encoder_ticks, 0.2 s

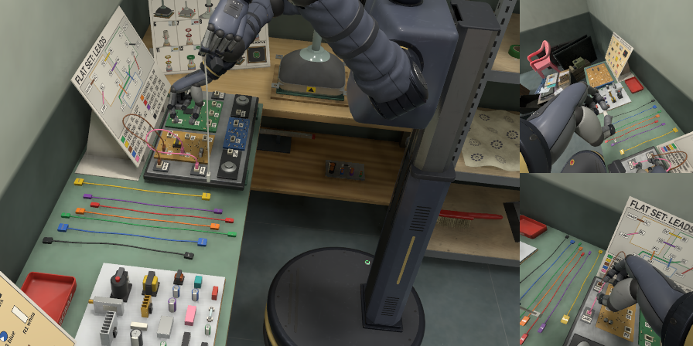R joints 68 28 -83 107 35 -69 91, 540 13 967, 0 34 -94, 100 -2 0, 13, tips 15 27 124, 16 67 125, 6 43 74, -10 40 66, -22 39 60. L joints 140 17 -117 110 -76 102 -6, 477 126 1235, 42 0 -91, -1 -100 0, 4, tips 18 -32 107, 19 -59 108, 7 -44 67, -10 -42 59, -22 -41 54. Torso joints 755. Base. Camera 308 1279 1899, 1 -76 -65, -99 -8 7
2816,2369,1101,3267,2446,1264,3087,13,15,27,124,16,67,125,6,43,74,-10,40,66,-22,39,60,3644,2238,720,3301,1182,3206,1974,4,18,-32,107,19,-59,108,7,-44,67,-10,-42,59,-22,-41,54,755,0,0,2048

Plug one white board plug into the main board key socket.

2813,2366,1099,3268,2442,1265,3088,12,15,27,124,16,66,125,6,44,74,-10,41,66,-21,39,60,3644,2238,720,3301,1182,3206,1974,0,18,-35,106,19,-55,106,7,-44,66,-10,-42,58,-21,-41,54,755,0,0,2048
